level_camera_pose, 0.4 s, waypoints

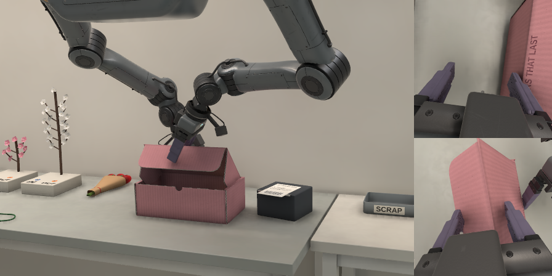R -87 299 1533, -41 85 33, 38 -17 91, 72. L -23 401 1700, 44 87 -22, -40 -3 -92, 94. Base. Camera 486, -1 17 99, 100 3 0
R478575633459585533538483591072 L494600675544587478460497408094 B500500500

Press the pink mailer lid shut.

R479580636460585535538481590072
